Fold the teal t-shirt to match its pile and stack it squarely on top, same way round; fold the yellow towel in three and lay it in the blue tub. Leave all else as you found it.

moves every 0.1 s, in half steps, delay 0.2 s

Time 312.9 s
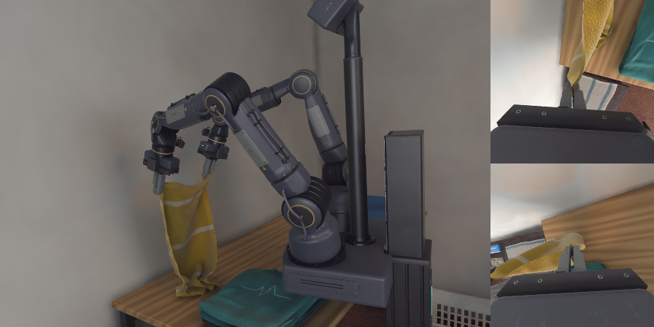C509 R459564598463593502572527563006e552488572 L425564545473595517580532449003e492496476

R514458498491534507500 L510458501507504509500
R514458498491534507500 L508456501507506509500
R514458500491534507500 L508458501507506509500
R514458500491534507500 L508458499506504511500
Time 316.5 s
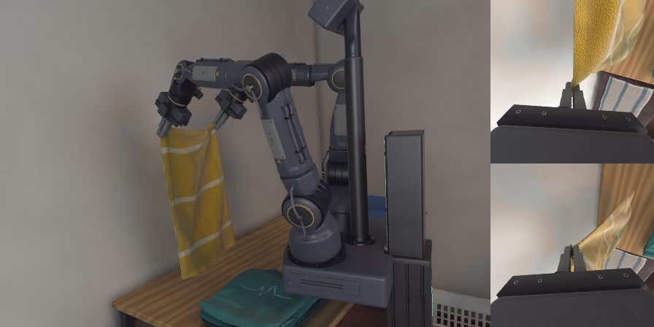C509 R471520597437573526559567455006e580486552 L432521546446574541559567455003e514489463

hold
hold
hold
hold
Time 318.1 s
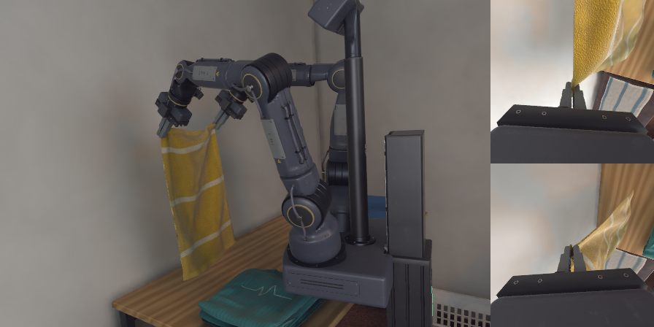C509 R471520597437573526559567455006e580486552 L432521546446574541559567455003e514488463

hold
hold
hold
hold
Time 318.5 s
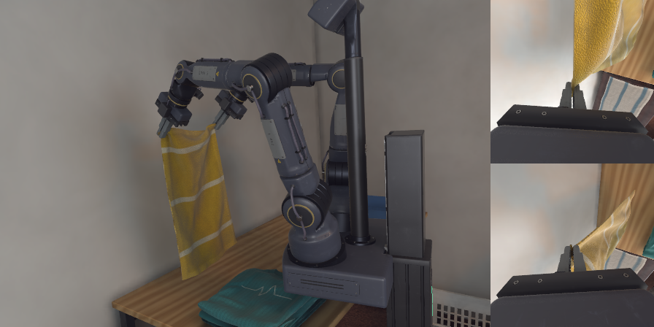C509 R471520597437573526559567455006e580486552 L432521546446574541559567455003e514488463

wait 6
R506498503
R507498507
R509498509
R511500510
R511500510
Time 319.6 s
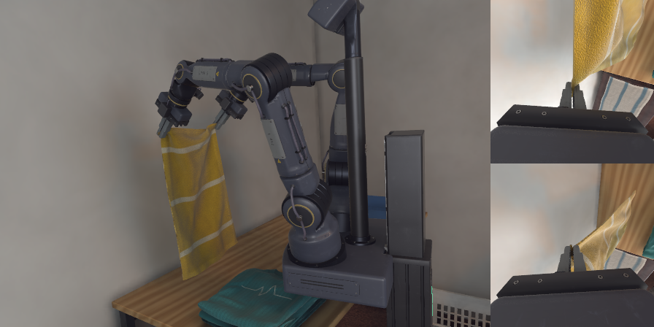C509 R472520599437573526559567455006e581485553 L432521546446574541559567455003e514488463

R511498510
R509498509
R509500507
R511500510
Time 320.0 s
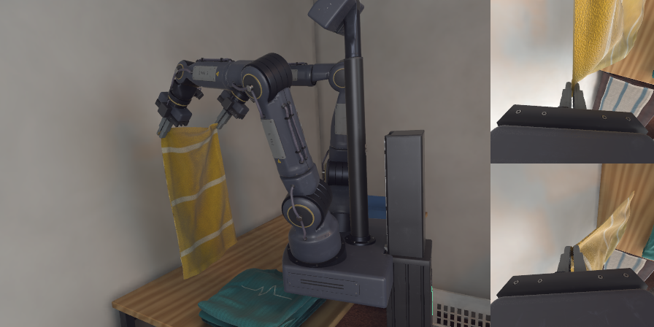C509 R473520600436573526559567455006e582485554 L432521546446574541559567455003e514488463

R511498510
R511498508
R511498510
R511498510
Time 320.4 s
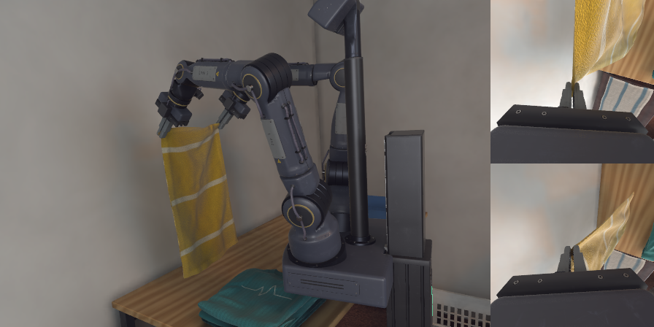C509 R474521602436573526559567456006e583485555 L432521546446574541559567455003e514488463

R502498500 L502498500
hold
L502498498
hold
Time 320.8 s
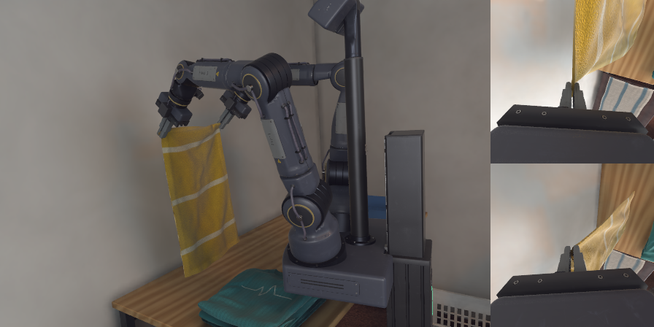C509 R474520602436573526559567456006e583485555 L432521547446574541559567455003e514489463

hold
hold
hold
hold
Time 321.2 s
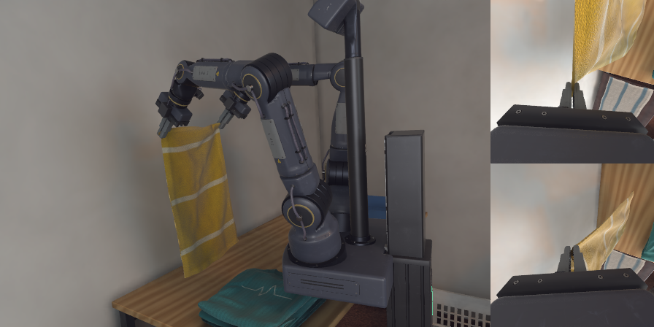C509 R475520602436573526559567455006e583485555 L432521546446574541559567455003e514488463

hold
hold
hold
hold
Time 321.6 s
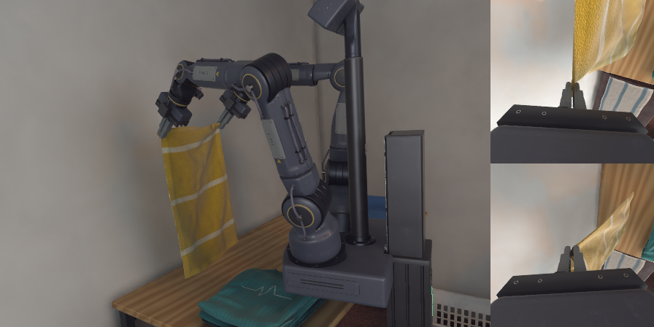C509 R474520602436573526559567455006e583485555 L432521546446574541559567455003e514488463

hold
hold
hold
hold
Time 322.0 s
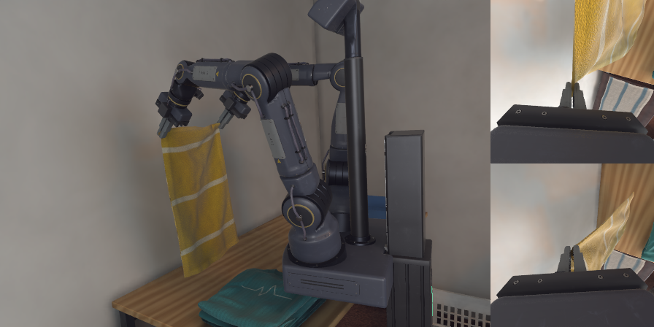C509 R474520602436573526559567455006e583485555 L432521546446574541559567455003e514489463

hold
B500499500
B500493498
B499484496
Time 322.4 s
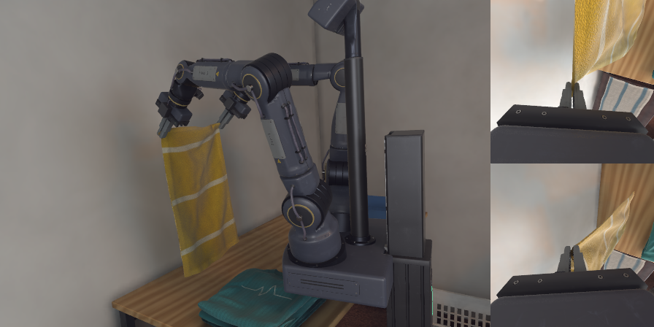C509 R474520602437573526559567455006e583485555 L432521546446574541559567455003e514489463

B498473493
B497464490
B497454487
B497446485
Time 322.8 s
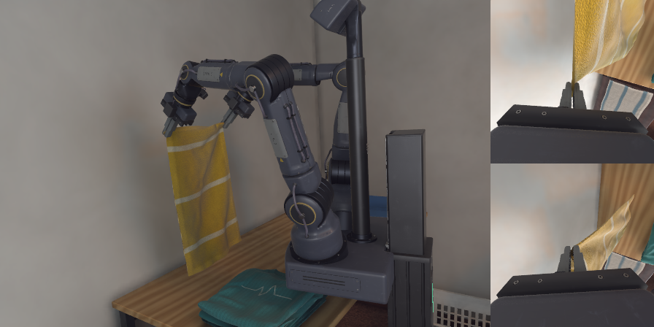C509 R481520612437573527558567454006e589485564 L438521557447574542558567454003e518488473

B496440484
B495433483
B495429482
B495428481
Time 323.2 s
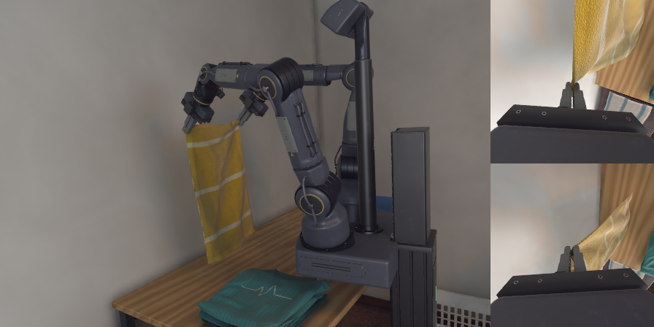C509 R497520637438573530556567452006e603485583 L452521584449574544556567452003e528489496

B494428480
B494428480
B495432481
B496436483
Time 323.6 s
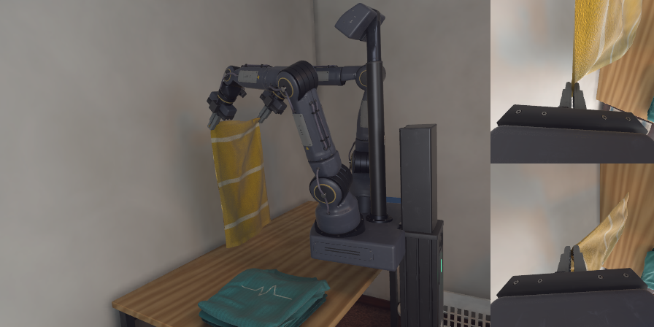C509 R520520666440573533553567449006e622485607 L471521616452574547553567449003e542488523

B496443485
B496450487
B497458488
B498467491
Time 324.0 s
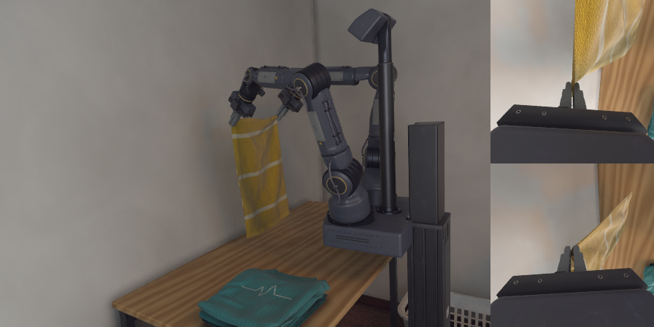C509 R542520692442573536551567446006e639485625 L490521644454574549551567446003e555488546

B499476494
B499487497
hold
hold
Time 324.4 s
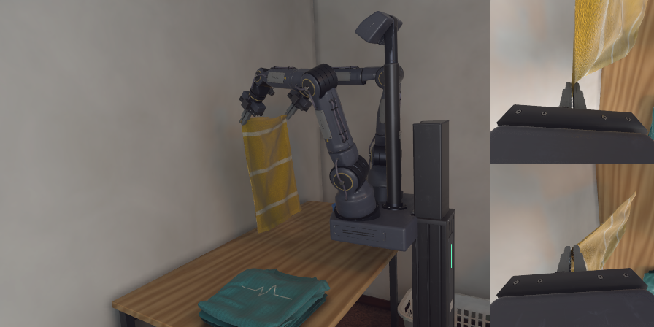C509 R549521700442573537550567445006e646485633 L497521653454574550550567445003e561488555

hold
hold
hold
hold
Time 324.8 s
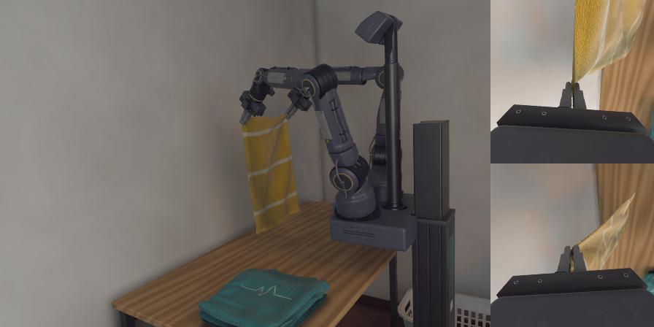C509 R548520699442573537550567445006e646485633 L496521652455574550550567446003e561488555

hold
hold
hold
hold
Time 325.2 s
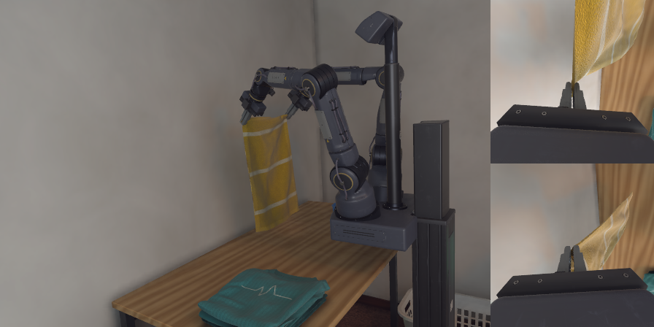C509 R548520699442573537550567445006e646485633 L496521652455574550550567445003e561488555

hold
hold
hold
hold
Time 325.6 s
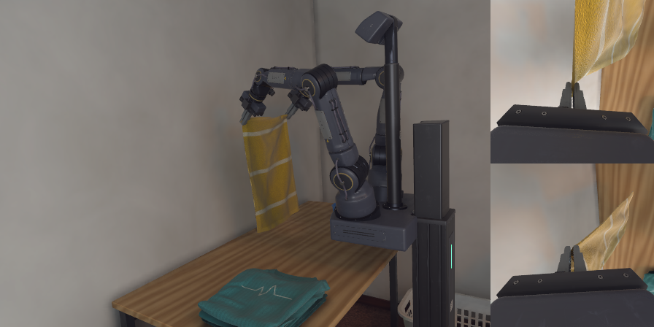C509 R548520699442573537550567445006e646485633 L496521652455574550550567445003e561488555

hold
hold
hold
hold
